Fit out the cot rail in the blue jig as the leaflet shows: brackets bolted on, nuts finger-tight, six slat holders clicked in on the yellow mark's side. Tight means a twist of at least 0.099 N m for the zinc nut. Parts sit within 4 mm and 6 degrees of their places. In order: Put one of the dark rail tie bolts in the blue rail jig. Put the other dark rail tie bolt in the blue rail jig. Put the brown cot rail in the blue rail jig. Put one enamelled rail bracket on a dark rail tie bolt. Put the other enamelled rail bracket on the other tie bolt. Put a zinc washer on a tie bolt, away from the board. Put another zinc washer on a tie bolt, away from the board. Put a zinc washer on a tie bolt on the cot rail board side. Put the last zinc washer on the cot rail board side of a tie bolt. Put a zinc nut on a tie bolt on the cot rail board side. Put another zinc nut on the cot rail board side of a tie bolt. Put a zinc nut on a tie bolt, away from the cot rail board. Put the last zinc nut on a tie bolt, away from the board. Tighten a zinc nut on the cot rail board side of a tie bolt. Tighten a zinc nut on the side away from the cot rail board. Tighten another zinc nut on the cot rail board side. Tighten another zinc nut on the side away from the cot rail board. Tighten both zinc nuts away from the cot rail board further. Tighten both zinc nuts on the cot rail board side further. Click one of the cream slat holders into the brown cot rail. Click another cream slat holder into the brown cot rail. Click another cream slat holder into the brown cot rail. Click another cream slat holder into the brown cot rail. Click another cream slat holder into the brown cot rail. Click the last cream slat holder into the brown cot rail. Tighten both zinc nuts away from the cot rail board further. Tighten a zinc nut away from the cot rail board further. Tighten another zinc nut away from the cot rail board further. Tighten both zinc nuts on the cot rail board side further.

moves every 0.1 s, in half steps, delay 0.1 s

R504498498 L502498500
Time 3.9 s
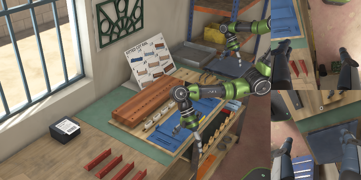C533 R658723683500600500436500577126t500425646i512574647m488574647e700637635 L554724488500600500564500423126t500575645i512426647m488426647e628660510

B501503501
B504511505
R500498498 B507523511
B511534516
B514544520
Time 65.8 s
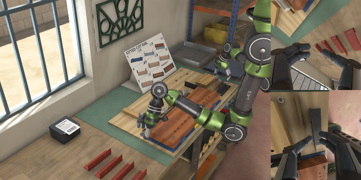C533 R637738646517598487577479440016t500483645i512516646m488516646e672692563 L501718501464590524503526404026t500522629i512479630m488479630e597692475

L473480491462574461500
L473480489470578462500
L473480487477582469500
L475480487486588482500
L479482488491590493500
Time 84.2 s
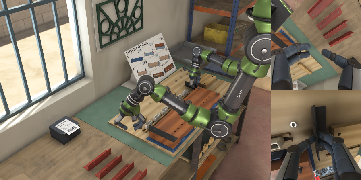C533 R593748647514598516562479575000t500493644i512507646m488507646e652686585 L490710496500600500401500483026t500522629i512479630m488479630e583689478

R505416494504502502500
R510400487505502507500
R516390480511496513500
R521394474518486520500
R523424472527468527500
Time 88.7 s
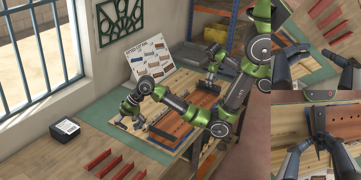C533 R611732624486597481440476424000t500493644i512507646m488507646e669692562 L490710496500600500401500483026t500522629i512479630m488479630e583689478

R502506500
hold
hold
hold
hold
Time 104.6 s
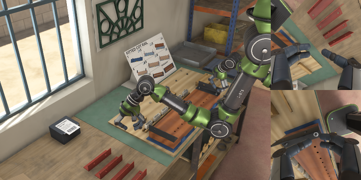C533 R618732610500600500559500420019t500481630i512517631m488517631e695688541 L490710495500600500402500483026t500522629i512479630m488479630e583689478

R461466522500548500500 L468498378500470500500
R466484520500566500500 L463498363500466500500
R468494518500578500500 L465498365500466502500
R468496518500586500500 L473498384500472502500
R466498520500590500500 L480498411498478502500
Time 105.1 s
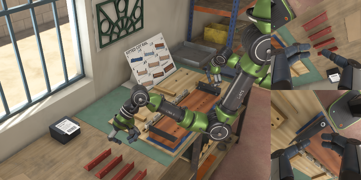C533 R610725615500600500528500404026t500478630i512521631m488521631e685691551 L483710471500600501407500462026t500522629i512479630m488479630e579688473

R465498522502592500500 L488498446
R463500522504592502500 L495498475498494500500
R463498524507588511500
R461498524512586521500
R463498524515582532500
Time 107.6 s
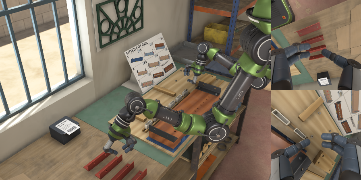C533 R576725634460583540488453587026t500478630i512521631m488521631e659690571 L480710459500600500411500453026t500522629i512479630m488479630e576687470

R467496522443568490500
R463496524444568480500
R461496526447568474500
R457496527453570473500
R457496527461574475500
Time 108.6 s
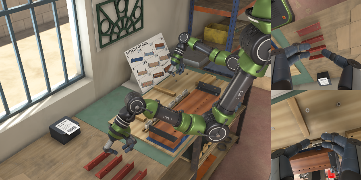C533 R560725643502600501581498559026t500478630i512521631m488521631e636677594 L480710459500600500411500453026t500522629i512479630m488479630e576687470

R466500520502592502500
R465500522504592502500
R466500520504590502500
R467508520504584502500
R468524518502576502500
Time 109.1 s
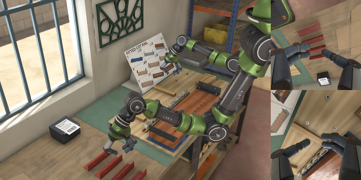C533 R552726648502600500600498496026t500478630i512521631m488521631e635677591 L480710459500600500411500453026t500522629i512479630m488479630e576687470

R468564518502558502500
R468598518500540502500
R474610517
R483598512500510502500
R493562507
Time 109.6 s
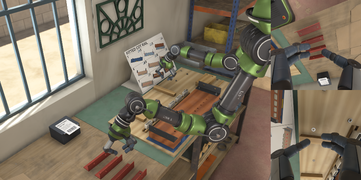C533 R545739652501600499590499457026t500478630i512521631m488521631e629674593 L480710459500600500411500453026t500522629i512479630m488479630e576687470

hold
hold
hold
hold
R502500500
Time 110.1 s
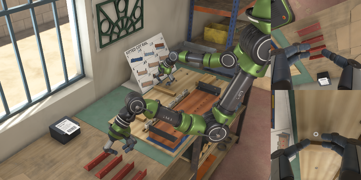C533 R544747653500600500589500455026t500478630i512521631m488521631e627671594 L480710459500600500411500453026t500522629i512479630m488479630e576687470

hold
hold
R502522500
R502542500
R502550500
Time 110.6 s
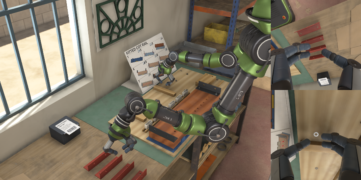C533 R543748653500600500589500455026t500478630i512521631m488521631e626671594 L480710459500600500411500453026t500522629i512479630m488479630e576687470

R502540500
hold
R504508498
hold
hold
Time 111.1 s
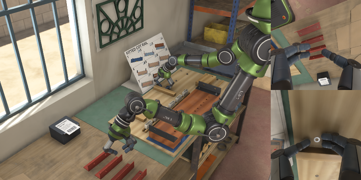C533 R543755653500600500589500455025t500478629i512521631m488521631e623668597 L480710459500600500411500453026t500522629i512479630m488479630e576687470

R504502498
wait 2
Rt500499501
Rt500504501i500495500m500495500
hold
Ri500494500m500495500
Rt500505500i500494499m500495500
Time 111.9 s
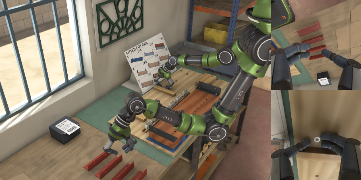C533 R543755653500600500589500455020t500481629i512518631m488518631e623668597 L480710459500600500411500453026t500522629i512479630m488479630e576687470

Rt500505500i500494499m500495500
Ri500495500m500495500
Rt500504501i500495500m500495500
Rt500504501i500495500m500495500
Rt500504501i500495500m500495500
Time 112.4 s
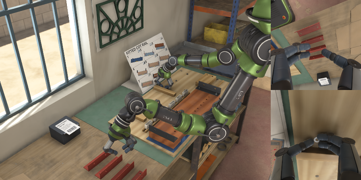C533 R543756653500600500589500455007t500487629i512511631m488512631e623668597 L480710459500600500411500453026t500522629i512479630m488479630e576687470

Rt500504501i500495500m500495500
Rt500499500i500500499m500499500
Rt500502498i500499498m500498498
Rt500503497i500499498m500497497
hold
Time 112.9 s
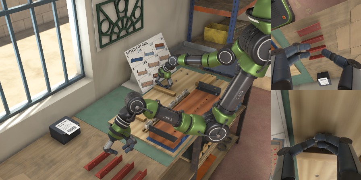C533 R543756653500600500589500455001t500489629i512507630m488509631e623668597 L480710459500600500411500453026t500522629i512479630m488479630e576687470

Rt500503499
hold
hold
hold
hold
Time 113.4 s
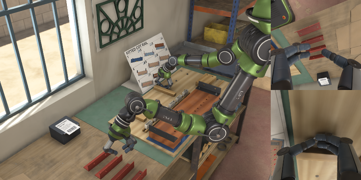C533 R543756653500600500589500455001t500490629i512507630m488509631e623668597 L480710459500600500411500453026t500522629i512479630m488479630e576687470

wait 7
R504492498
R504482498
R502468498i500499500m500496498
R502456498
R501434492502498500500
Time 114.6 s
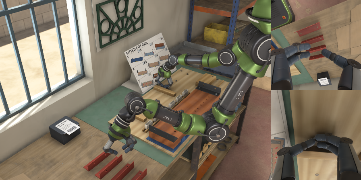C533 R543754653500600500589500455001t500490629i512507630m488509631e625669596 L480710459500600500411500453026t500522629i512479630m488479630e576687470

R502410484504494498500
R501384472504486496500
R502370462504476496500
R501392452504458496500
R502428446502440496500
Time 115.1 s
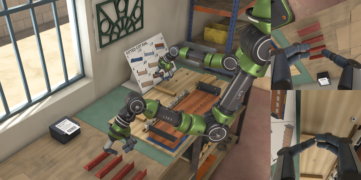C533 R543734649501600503592500462001t500490629i512507630m488509631e629675590 L480710459500600500411500453026t500522629i512479630m488479630e576687470

R501466440498424496500
R501486436496414496500
R499496434496408496500
R499498434496406498500
R499498434496406498500
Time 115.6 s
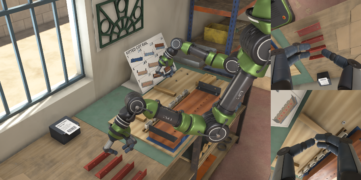C533 R543725637502600504599497513001t500490629i512507630m488509631e631677588 L480710459500600500411500453026t500522629i512479630m488479630e576687470

R501498434496406498500
R501498434496406498500
R499500434496406498500
R500500432496406498500
R502500430500406500500
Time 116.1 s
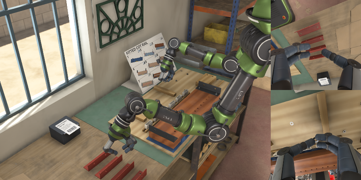C533 R543725623501600505568496574001t500490629i512507630m488509631e628675587 L480710459500600500411500453026t500522629i512479630m488479630e576687470

R502498426505408507500
R505498424512412517500
R505500420521418529500
R507500422530424538500
R509500424536426538500
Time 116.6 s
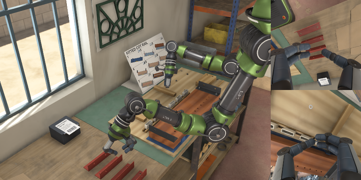C533 R543725607489599509508492599001t500490629i512507630m488509631e628677581 L480710459500600500411500453026t500522629i512479630m488479630e576687470

R508500428538426537500
R505500434541424531500
R505502438543422527500t500504497
R504500444544420521500
R504500446545420515500
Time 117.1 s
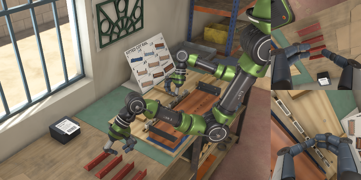C533 R543725592456587520461461584001t500490629i512507630m488509631e641686569 L480710459500600500411500453026t500522629i512479630m488479630e576687470

R504500448545418509500
R504500450546418505500
R503500452544418501500
R503500454545418497500
R501498456543420493500
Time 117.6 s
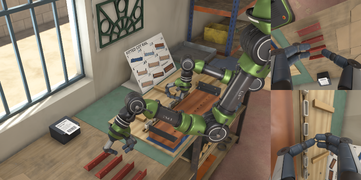C533 R543725581438577515429437532001t500490629i512507630m488509631e648689563 L480710459500600500411500453026t500522629i512479630m488479630e576687471

R501498454544420489500
R501498454542420485500
R501498452542418481500
R499498452541420478500
R500496450541420474500
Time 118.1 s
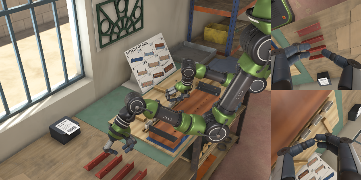C533 R543725571439580502425444467001t500490629i512507630m488509631e648689560 L480710459500600500411500453026t500522629i512479630m488479630e576687471

R498496445540422470500
R498496443538422466500
R497496439535422462500
R497498435531422457500
R498498429527424455500
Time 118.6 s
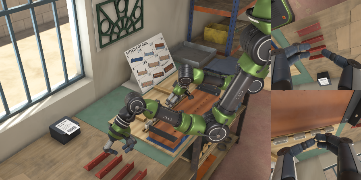C533 R542725560459591497451475417001t500490629i512507630m488509631e641686555 L480710459500600500411500453026t500522629i512479630m488479630e576687471

R496498425524424452500
R497496421519424454500
R497496419515420459500
R501496424509416471500
R502498428504410484500
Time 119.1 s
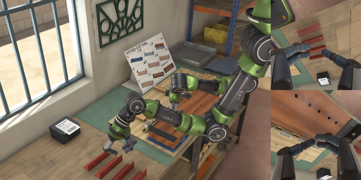C533 R542725544493600500501500400001t500490629i512507630m488509631e629680547 L480710459500600500411500453026t500522629i512479630m488479630e576687471

R502498432501408494500
R501498434498408500500
R503498436498408502500
R501500436498412502500
R503504440500420502500
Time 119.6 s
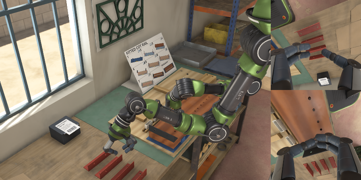C533 R542725529501600500563500422001t500490629i512507630m488509631e633682544 L480710459500600500411500453026t500522629i512479630m488479630e576687471

R501512442500432502500
R502532444498452502500
R502550450498472500500
R504542464498486500500
R502524482
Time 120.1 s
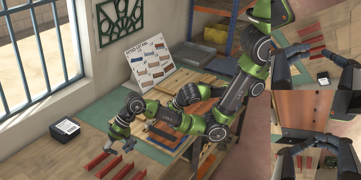C533 R542730516500600500591500458001t500490629i512507630m488509631e637683543 L480710459500600500411500453026t500522629i512479630m488479630e576687471

R503506494
hold
hold
hold
hold
R502510496
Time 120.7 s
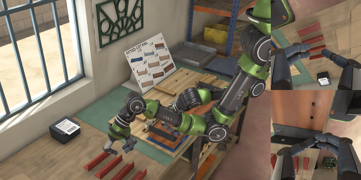C533 R542733514500600500592500460001t500490629i512507630m488509631e637683542 L480710459500600500411500453026t500522629i512479630m488479630e576687471

R503520494
R503524494
R502520496
R502516498
R502514500
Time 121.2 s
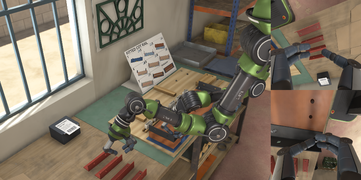C533 R542737513500600500592500460001t500490629i512507630m488509631e637683542 L480710459500600500411500453026t500522629i512479630m488479630e576687471

R502514500
R502514500
hold
hold
hold
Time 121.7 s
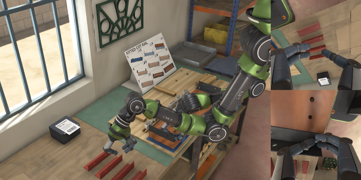C533 R542740513500600500592500460001t500490629i512507630m488509631e637683542 L480710459500600500411500453026t500522629i512479630m488479630e576687471

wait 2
Rt500502499i500500501m500498498
Rt500501500i500499500m500499500
Rt500498500i500502500m500502500
Rt500497500i500503499m500503500
Rt500495500i500505500m500505500
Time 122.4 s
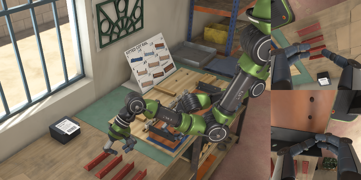C533 R542740513500600500592500460001t500490629i512507631m488509631e637683542 L480710459500600500411500453026t500522629i512479630m488479630e576687471

Rt500492500i500509500m500507500
Rt500492500
Rt500493501
Rt500495501
hold
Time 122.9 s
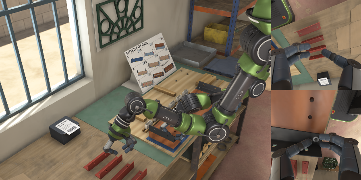C533 R542740513500600500592500460018t500481629i512516630m488517631e637683542 L480710459500600500411500453026t500522629i512479630m488479630e576687471

R502490500
R502476500
R502462500t500501500
R504458500
R504464500t500503500
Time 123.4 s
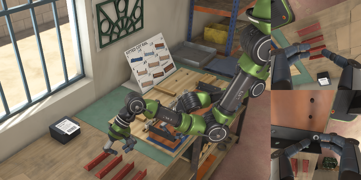C533 R542737513500600500592500460022t500478630i512517630m488517631e637683542 L480710459500600500411500453026t500522629i512479630m488479630e576687471

R504478500t500503500
hold
hold
Rt500501500
hold
R502498504t500496500i500504500m500504500 L504494502
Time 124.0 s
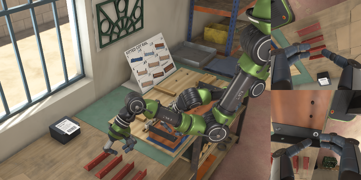C533 R542732513500600500592500460018t500482630i512517630m488517631e637683542 L480710459500600500411500453026t500522629i512479630m488479630e576687471

R498492520500504500500t500496500 L507474511500502502500
R493486543500508500500 L509448523500506504500
R486480569500514500500 L512420536500510504500
R482476589500518502500 L517400546500512504500
R477470610500522500500 L518388552499512506500
